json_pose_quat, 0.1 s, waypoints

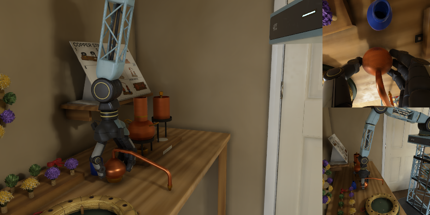R 656 -203 853, -1 -2 -100, -58 -81 2, 77, tips 0 -49 176, 30 44 178, 0 52 178, -30 41 177. Camera 366 659 1227, 13 -97 -18, -99 -13 -2
{"arm": {"position": [0.656, -0.203, 0.853], "rotation": [0.011, 0.952, -0.306, -0.004], "gripper": 0.077, "thumb": [0.000, -0.049, 0.176], "index": [0.030, 0.044, 0.178], "middle": [0.000, 0.052, 0.178], "ring": [-0.030, 0.041, 0.177]}}

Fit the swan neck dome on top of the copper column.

{"arm": {"position": [0.659, -0.222, 0.923], "rotation": [0.012, 0.975, -0.223, -0.002], "gripper": 0.063, "thumb": [0.000, -0.021, 0.170], "index": [0.030, 0.029, 0.176], "middle": [0.000, 0.028, 0.175], "ring": [-0.030, 0.029, 0.175]}}
